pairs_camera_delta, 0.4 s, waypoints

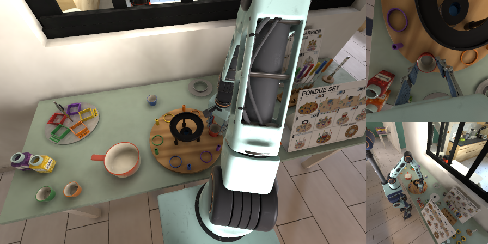R 155 25 812, -1 57 82, -77 -53 36, 55. Base. Camera 749, 0 -56 -83

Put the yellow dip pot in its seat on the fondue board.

position x=+0 y=+0 z=+1 rotation rx=+0.1 ry=-0.1 rz=+0.1 grip=+14 | base forward=+0 left=+0 turn_left=+0.0
